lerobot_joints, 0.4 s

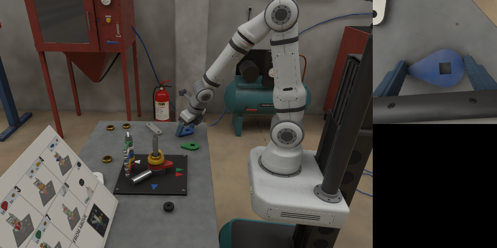R joints 11 7 140 -37 15 56, 449 -107 836, 33 -21 -92, -53 -85 0, 82. Torso joints 366. Camera 314 931 1434, 11 -87 -48, -99 -13 1
{"j1.pos": 10.5, "j2.pos": 6.9, "j3.pos": 139.7, "j4.pos": -36.8, "j5.pos": 14.5, "j6.pos": 55.9, "grip.pos": 75, "t1.pos": 366.2}

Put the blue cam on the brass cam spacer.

{"j1.pos": 9.7, "j2.pos": 3.6, "j3.pos": 138.5, "j4.pos": -28.7, "j5.pos": 18.1, "j6.pos": 47.6, "grip.pos": 74, "t1.pos": 366.3}
